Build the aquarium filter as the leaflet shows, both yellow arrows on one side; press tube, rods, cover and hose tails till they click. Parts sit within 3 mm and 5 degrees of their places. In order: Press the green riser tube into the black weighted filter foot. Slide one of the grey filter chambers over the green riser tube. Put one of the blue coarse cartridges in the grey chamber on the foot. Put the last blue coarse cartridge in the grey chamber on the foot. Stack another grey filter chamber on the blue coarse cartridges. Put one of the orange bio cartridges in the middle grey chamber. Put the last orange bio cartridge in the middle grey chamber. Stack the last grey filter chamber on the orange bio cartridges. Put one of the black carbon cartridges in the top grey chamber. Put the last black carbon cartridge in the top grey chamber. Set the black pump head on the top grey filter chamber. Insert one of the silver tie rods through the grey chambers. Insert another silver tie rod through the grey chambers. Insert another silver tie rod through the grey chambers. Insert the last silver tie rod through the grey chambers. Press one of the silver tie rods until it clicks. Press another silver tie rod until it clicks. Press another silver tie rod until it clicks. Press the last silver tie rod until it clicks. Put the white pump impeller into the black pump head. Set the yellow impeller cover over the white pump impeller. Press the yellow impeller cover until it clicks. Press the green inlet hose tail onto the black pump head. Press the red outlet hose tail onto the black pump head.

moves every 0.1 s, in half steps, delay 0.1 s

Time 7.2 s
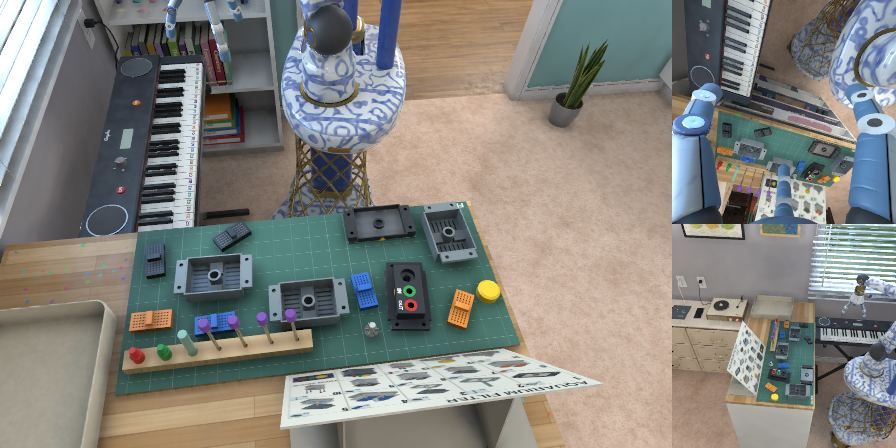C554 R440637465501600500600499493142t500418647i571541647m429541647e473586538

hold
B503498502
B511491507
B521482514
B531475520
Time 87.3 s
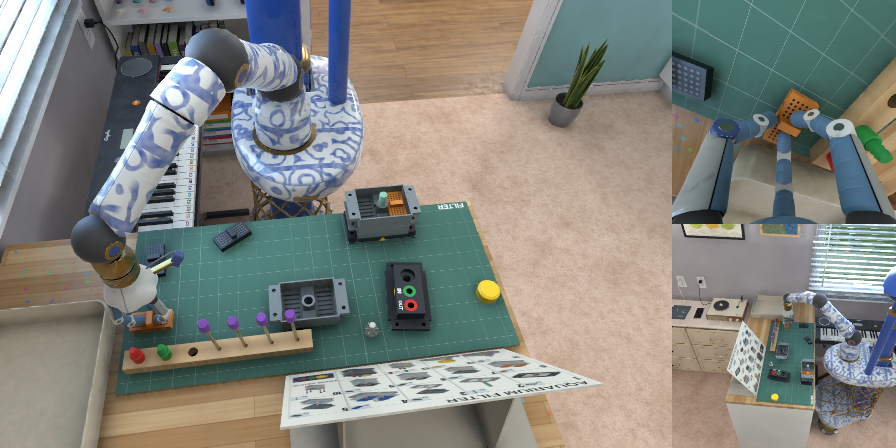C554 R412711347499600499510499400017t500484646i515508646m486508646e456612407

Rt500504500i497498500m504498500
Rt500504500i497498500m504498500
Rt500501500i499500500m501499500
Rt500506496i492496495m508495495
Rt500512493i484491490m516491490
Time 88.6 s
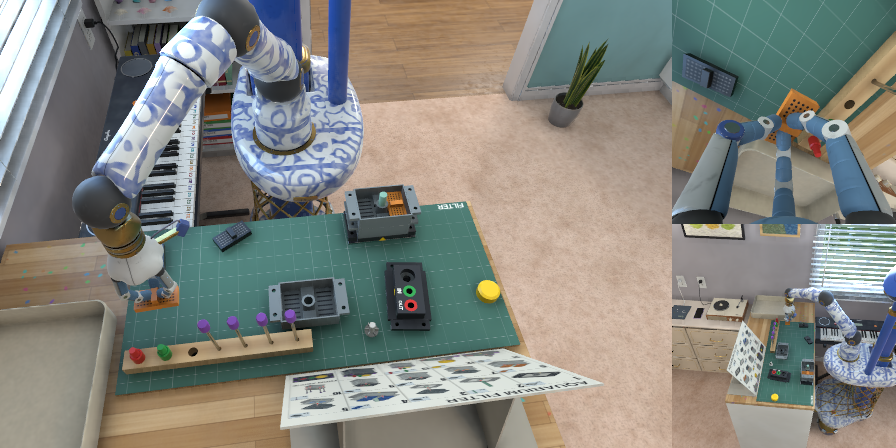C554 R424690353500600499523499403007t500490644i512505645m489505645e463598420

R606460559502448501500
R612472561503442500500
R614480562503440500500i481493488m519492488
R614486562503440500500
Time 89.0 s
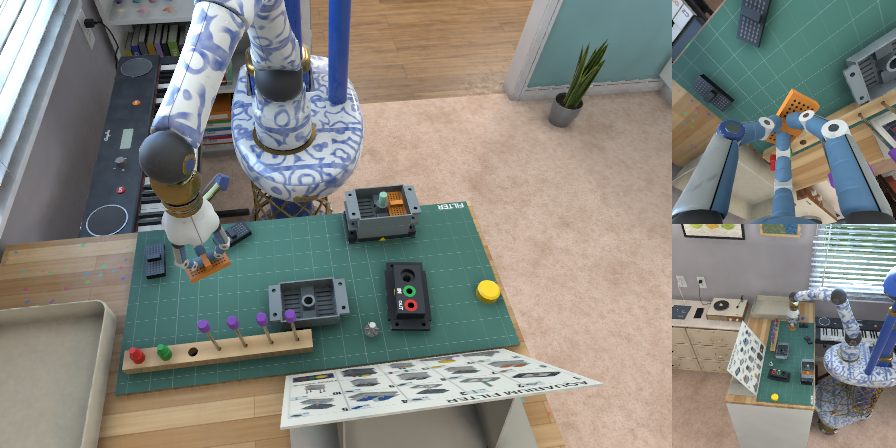C554 R448684366499600499560500420007t500490644i512505645m489505645e471588438

R614488562503440500500
R615486561503440500500
R615486561501438498500
R614488562501438498500
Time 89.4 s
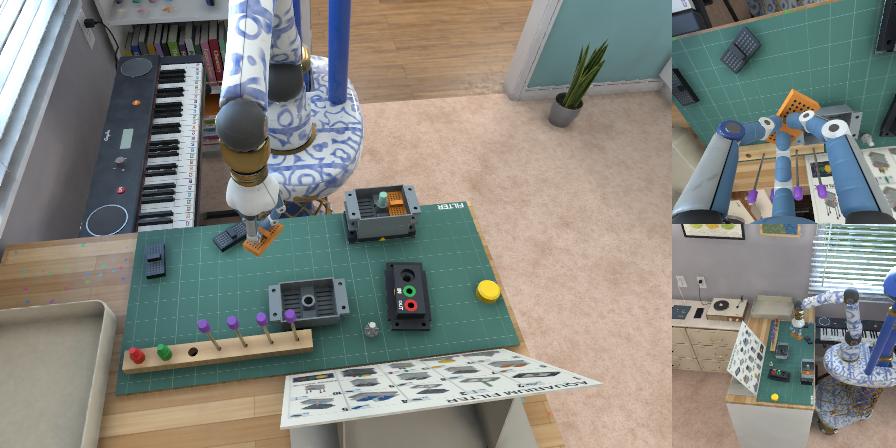C554 R473681379499600499589500455007t500490644i511505645m489505645e473583454

R614488562503440500500
R615490561503442500500
R615492561502448497500t500511494i480493488m520493488
R612498561502458497500
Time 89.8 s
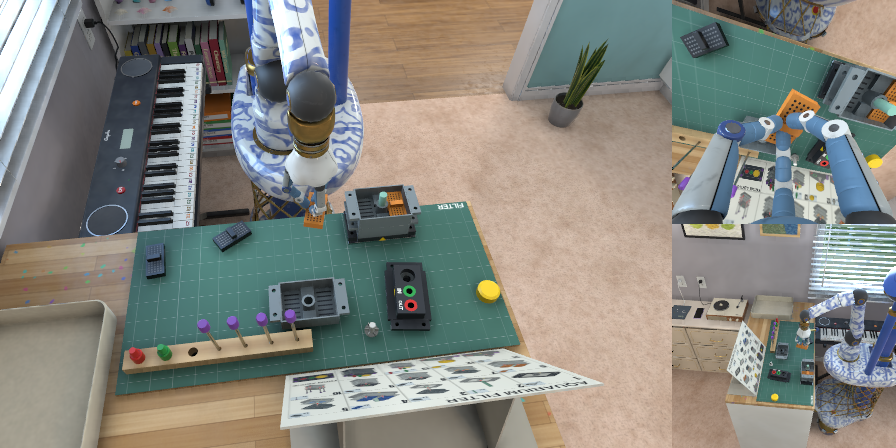C554 R497678392499600499600500495007t500490644i511505645m489505645e474582463

R605506558501470498500
R586516546501482498500
R559526532501492498500
R533528516501496498500
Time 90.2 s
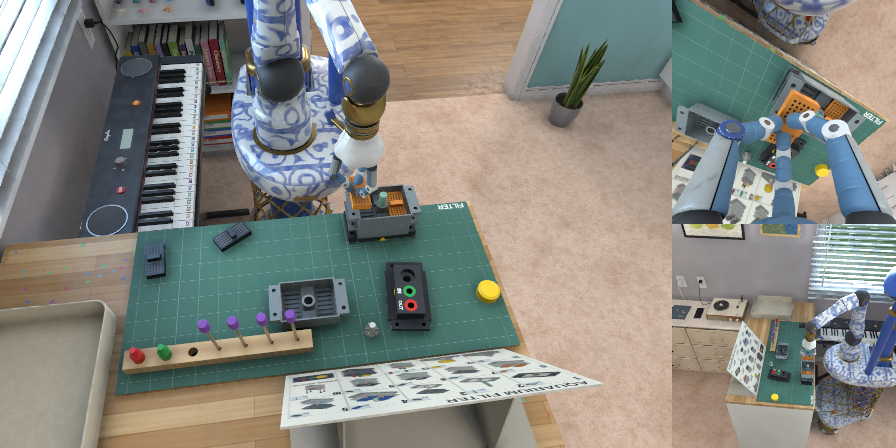C554 R515682402499600499599501510007t500490644i511505645m489505645e476582464

R513522506
R502514501i479494488
R499508502
R500504500
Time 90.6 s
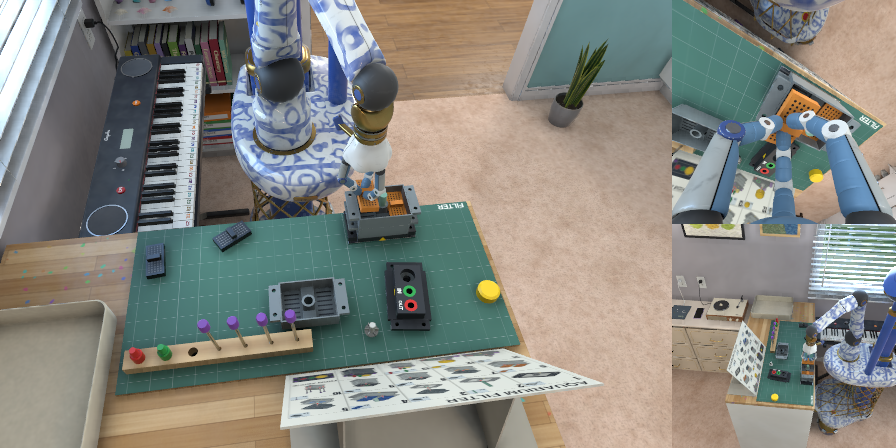C554 R517685403500600500599500511007t500490644i511506645m489505645e478582462

hold
hold
hold
R500512500502500491500
R500524500502500484500t500510495m521494488
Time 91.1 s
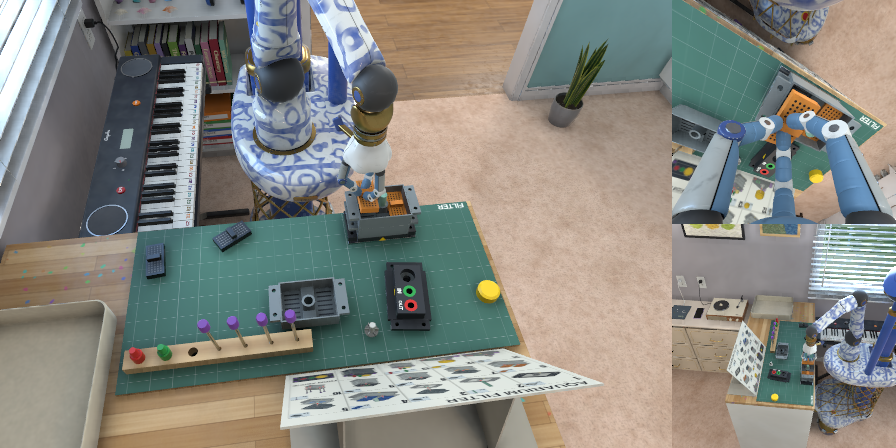C554 R517686403501600500599499511007t500490644i511506645m489505645e478582462

R500524500500500487500
R500520500
R500518500501500498500
R500516500
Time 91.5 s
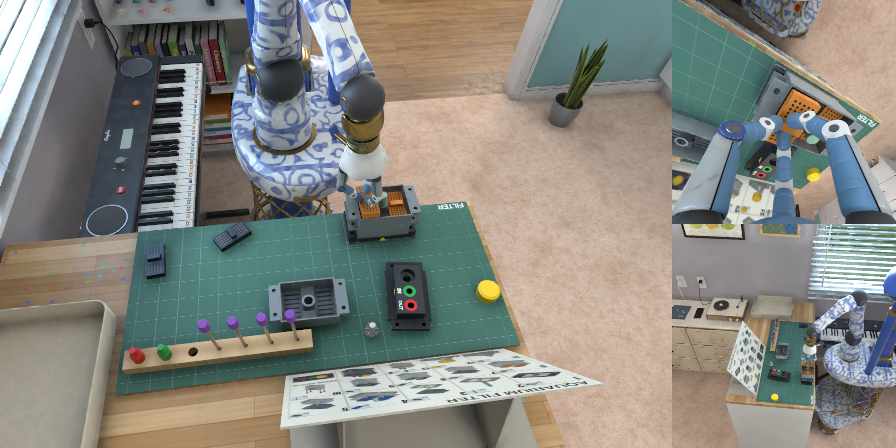C554 R517691403508600500599492511007t500490645i511506645m489506645e478582460

hold
hold
hold
Rt500494499i499500501m502499501
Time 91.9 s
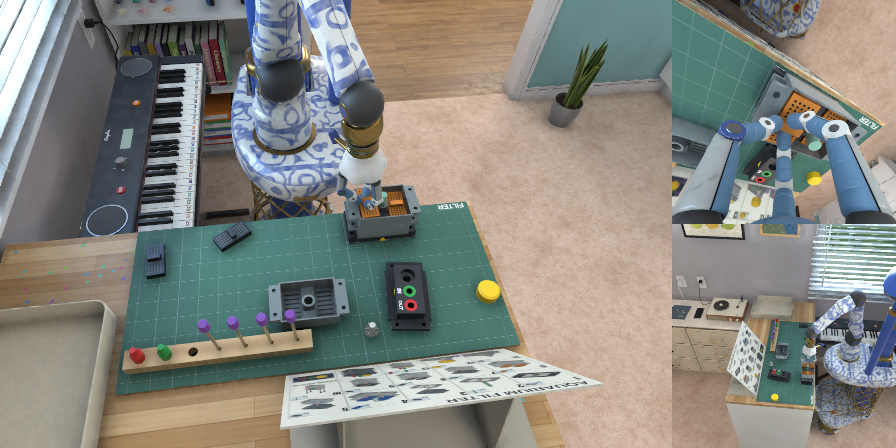C554 R517692403508600501599492511007t500490645i511506645m489506645e478582459

Rt500491501m505498500
Rt500485505
R500500500t500485505i496499499
Rt500485503i495499498m504499499
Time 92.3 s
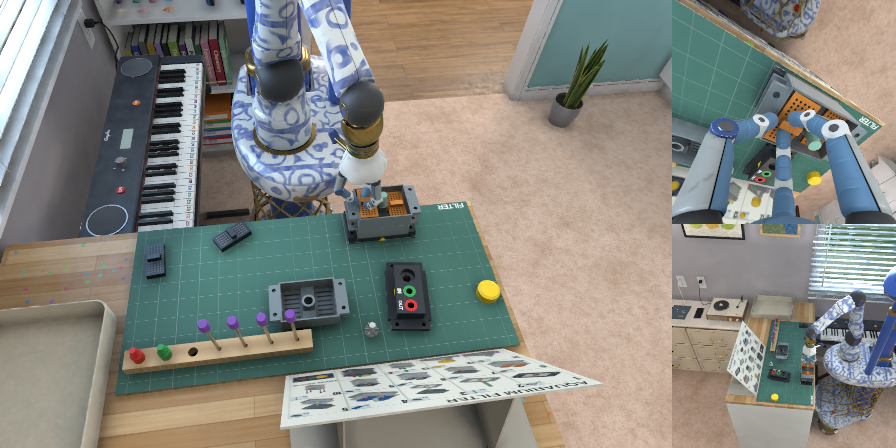C554 R518692403508600501599492511015t500480647i514506647m489505647e478582459

Rt500485503
Rt500485503i496499499m504499500
Rt500485502i497499499
hold
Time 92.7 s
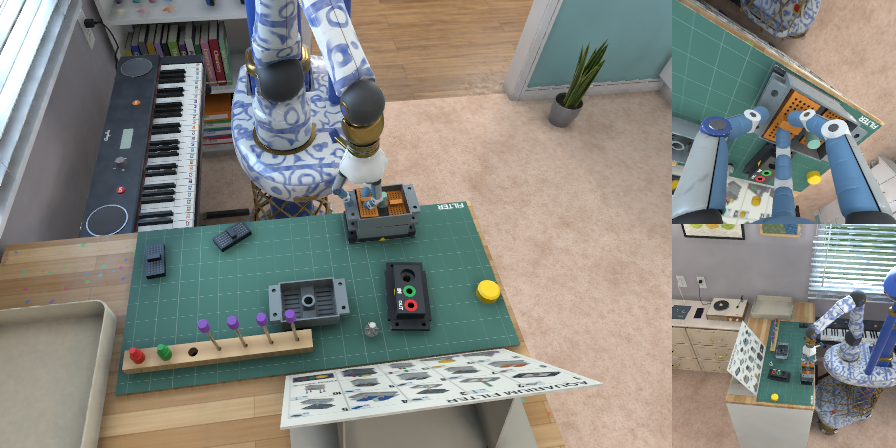C554 R518692403508600501599492511022t500471648i514505647m489505648e478582459

R497504500500500500500
hold
hold
Rt500487501i497500499m504499499
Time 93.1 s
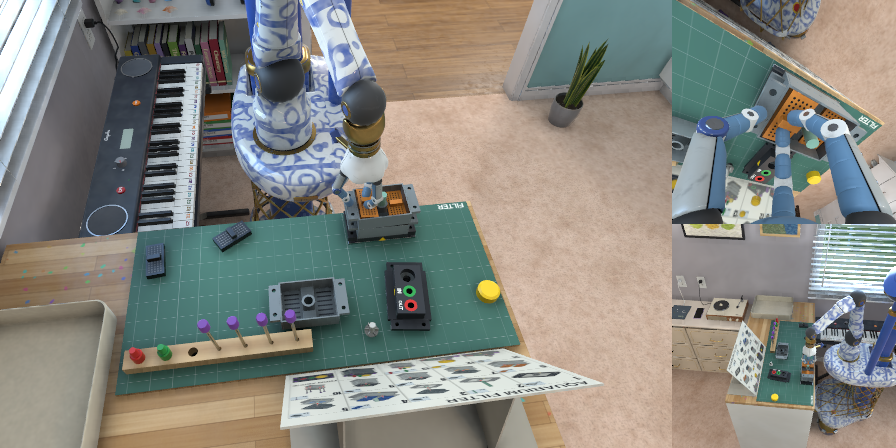C554 R518692403508600500599492511022t500469648i514505647m489504648e478582459

Rt500484502i498500500
Rt500484501
Rt500484500m504498499
Rt500485499
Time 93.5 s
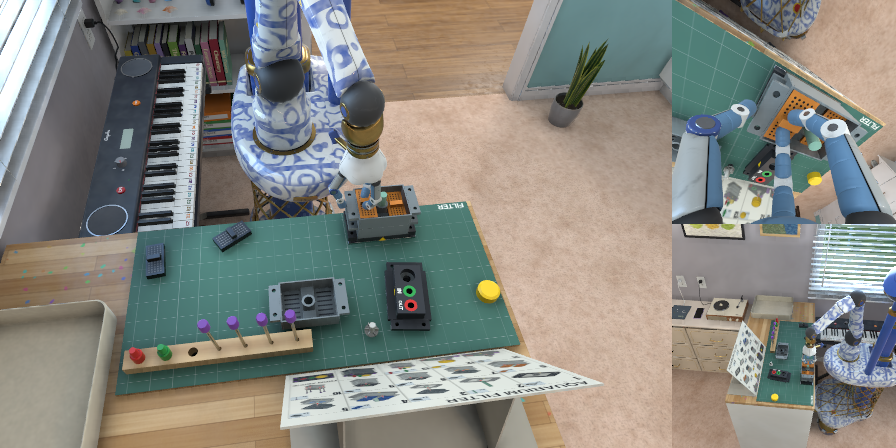C554 R517692403508600501599492511034t500452649i515505648m490504649e478582459

Rt500487498
Rt500491498i498500500
hold
hold
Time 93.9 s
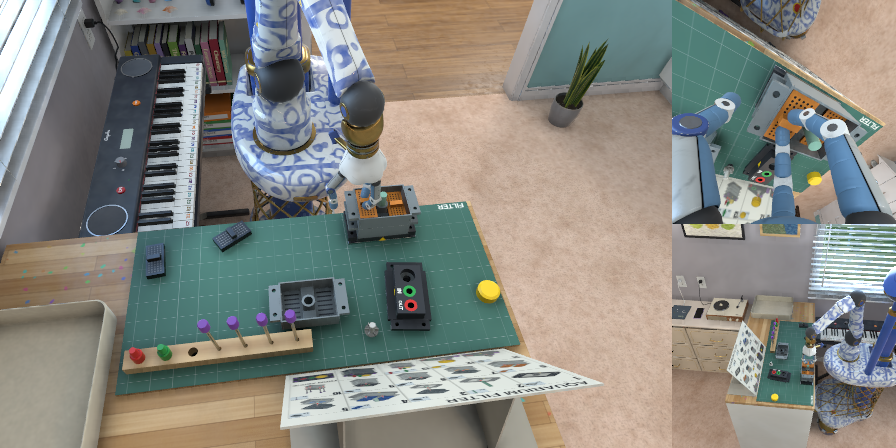C554 R517692403508600501599492511045t500436648i515505649m490504649e478582459

R500510500
R500520500
R500524500
R500520500
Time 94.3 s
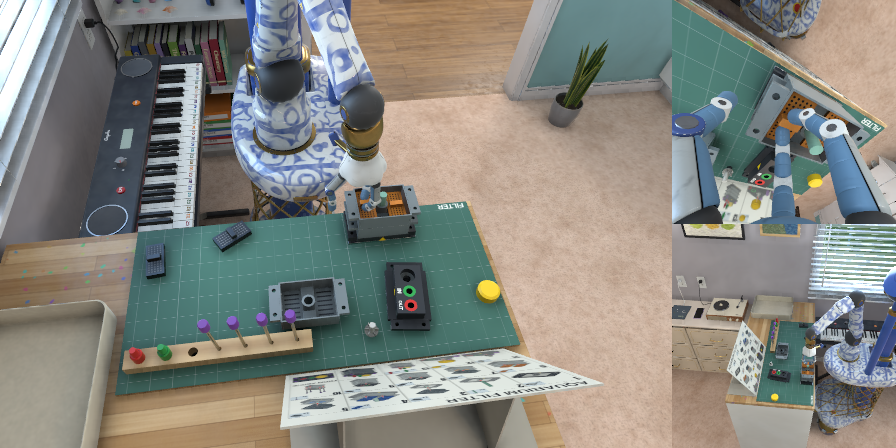C554 R518695403508600501599492511046t500434647i515505649m490504649e479583457

R500512500
hold
hold
Ri505503500m496503500
hold
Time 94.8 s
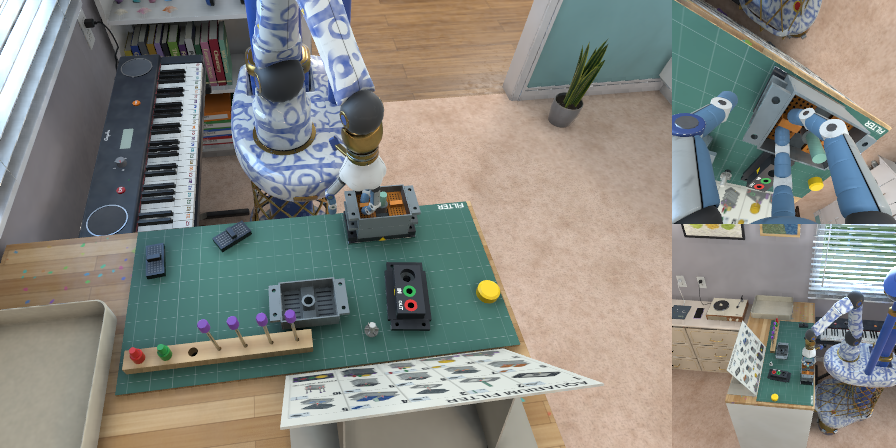C554 R518697403508600500599492511046t500434647i516505648m490503648e480583456

Ri505503500m495503500
Ri507504501m495502500
Ri507504503m495502500
Rm494503501
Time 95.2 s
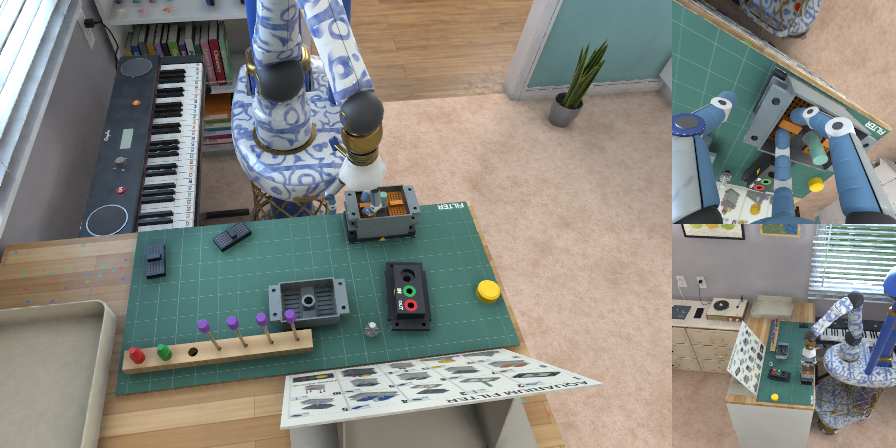C554 R517697403508600501599492511051t500434647i519507647m486505647e480583456

Ri500500502m494503502
Ri498499501
Ri497498501m497502502
Rm496504502
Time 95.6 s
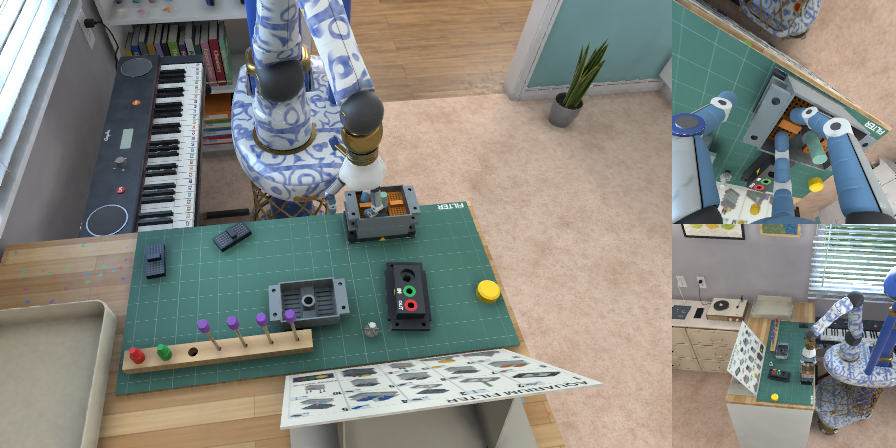C554 R518697403508600501599492511053t500434647i517506649m481507649e480583456

Ri499499501m496505503
Ri501500501m495506503
R500502500m497504502
R500482500m499501500
R498458496i500500499m500499499
R486444482t500498499i504504498m497501497
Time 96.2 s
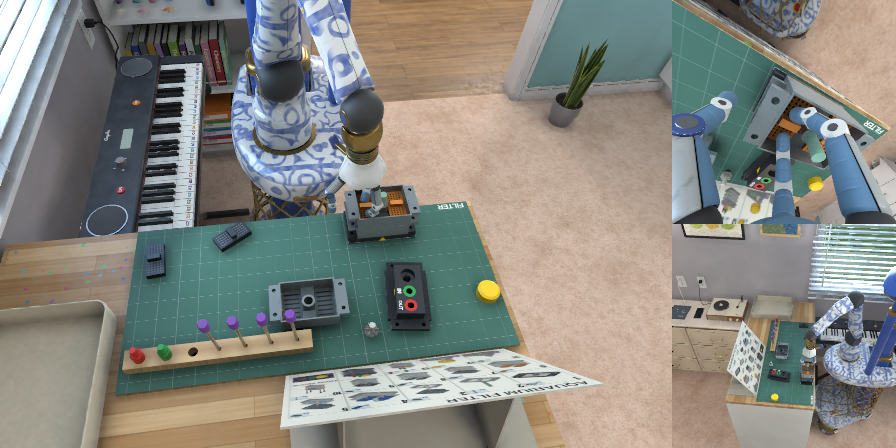C554 R518694403508600501599492511055t500434647i518506650m480510650e478582459

R473448463t500494499i512510497m489507497
R454466433500500503500t500490499i520515498m480513498
R438484408501502506500t500487500i526517499m474517499
R431500394501502506500t500489500i527517499m474516499
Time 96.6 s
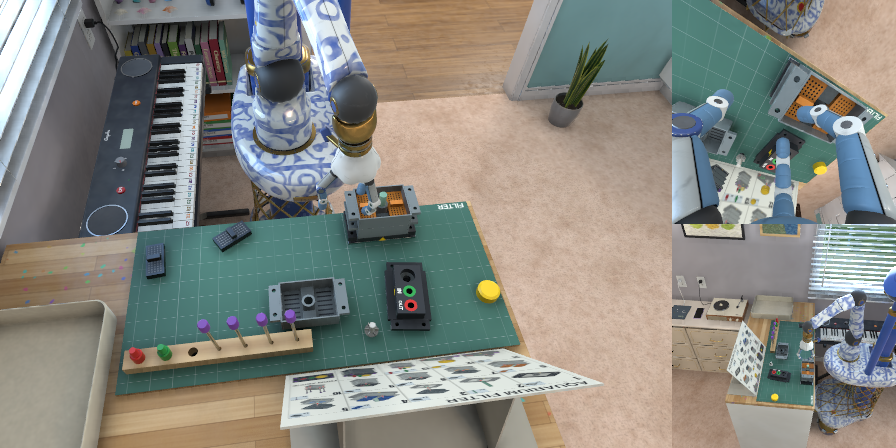C554 R510685392507600501599493511082t500426646i532517647m467518647e478583455

R428510392498500506500t500494500i521513499m481512499
R426518393498500506500e512526420
R428526394498502506500
R436534401498502506500
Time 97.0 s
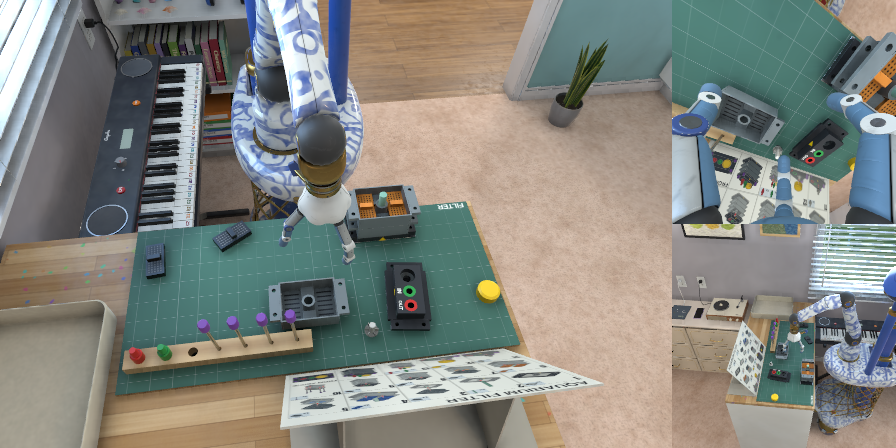C554 R494687369503600501599497510124t500418646i555532646m445532647e480588438

R442540413
R459544439t500502500
R479542465t500503500
R493530487t500504500
